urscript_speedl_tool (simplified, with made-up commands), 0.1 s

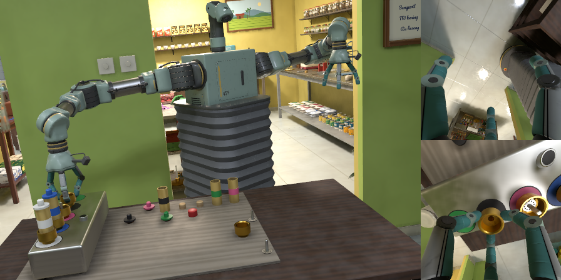R -501 426 1192, 1 100 0, -69 0 -73, 40, tips 0 -27 146, 24 14 146, -25 14 146. L 553 223 1756, 0 100 0, -36 0 -93, 142, tips 0 82 147, 71 -41 147, -71 -41 147. Base. Camera 561, -2 23 97, 100 10 0

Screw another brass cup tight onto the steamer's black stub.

right: speedl(in_tool([0.005, 0.003, 0.012, -0.05, -0.01, 1.00]), a=5)
right: rq_move(209)
right: set_thumb([0.000, 0.000, 0.000])
right: set_index([0.000, 0.000, 0.000])
right: set_middle([0.000, 0.000, 0.000])
left: speedl(in_tool([0.000, 0.000, 0.000, 0.00, 0.00, 0.00]), a=5)
left: rq_move(0)
left: set_thumb([0.000, 0.000, 0.000])
left: set_index([0.000, 0.000, 0.000])
left: set_middle([0.000, 0.000, 0.000])
set_base([0.000, 0.000, 0.00])
